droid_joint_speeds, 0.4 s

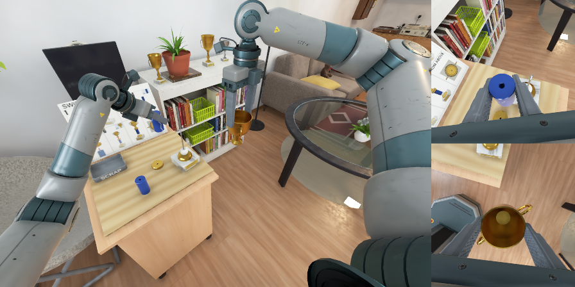R joints 108 50 -85 109 -73 103 -142, 543 -274 336, 0 0 -100, 41 -91 -1, 80. L joints 60 8 -33 93 -134 94 3, 751 -30 258, 45 -49 -75, -73 -68 0, 38. Torso joints 652. Camera 135 -32 635, 70 -27 -66, -36 -93 0

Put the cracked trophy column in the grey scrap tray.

[0.00, 0.00, 0.00, 0.00, 0.00, 0.00, 0.00, 0.45, -0.19, 0.32, 0.11, 0.04, -0.03, -0.15, -0.01, 1.00, 0.000]
